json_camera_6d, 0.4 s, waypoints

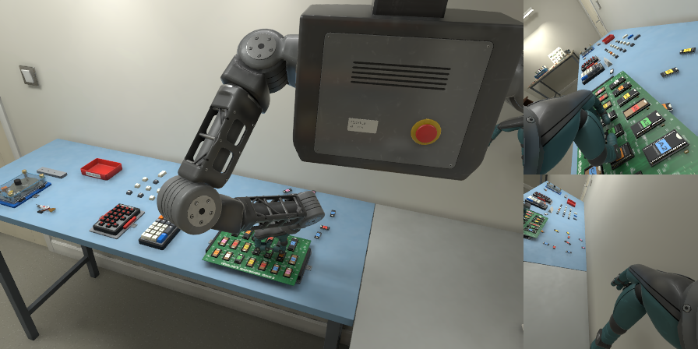R 687 -57 1066, 0 85 53, -60 -42 68, 96, tips 15 -12 123, 21 106 124, 4 106 125, -13 107 122. L 22 228 1114, -1 85 52, 94 19 -29, 11, tips 17 -29 106, 17 -65 108, 7 -44 73, -10 -40 64. Base. Camera 803, 1 -85 -52
{"right": {"position": [0.687, -0.057, 1.066], "rotation": [-0.800, 0.312, -0.513, -0.600, -0.423, 0.679], "gripper": 0.096, "thumb": [0.015, -0.012, 0.123], "index": [0.021, 0.106, 0.124], "middle": [0.004, 0.106, 0.125], "ring": [-0.013, 0.107, 0.122]}, "left": {"position": [0.022, 0.228, 1.114], "rotation": [0.345, -0.486, 0.803, 0.938, 0.190, -0.288], "gripper": 0.011, "thumb": [0.017, -0.029, 0.106], "index": [0.017, -0.065, 0.108], "middle": [0.007, -0.044, 0.073], "ring": [-0.010, -0.040, 0.064]}, "base": [0.000, 0.000, 0.000]}

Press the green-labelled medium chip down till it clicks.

{"right": {"position": [0.687, -0.057, 1.066], "rotation": [-0.800, 0.313, -0.513, -0.600, -0.423, 0.679], "gripper": 0.096, "thumb": [0.015, -0.012, 0.123], "index": [0.021, 0.106, 0.124], "middle": [0.004, 0.106, 0.125], "ring": [-0.013, 0.107, 0.122]}, "left": {"position": [0.023, 0.229, 1.114], "rotation": [0.346, -0.486, 0.802, 0.938, 0.189, -0.289], "gripper": 0.002, "thumb": [0.017, -0.034, 0.106], "index": [0.019, -0.056, 0.108], "middle": [0.007, -0.044, 0.074], "ring": [-0.010, -0.040, 0.066]}, "base": [0.000, 0.000, 0.000]}
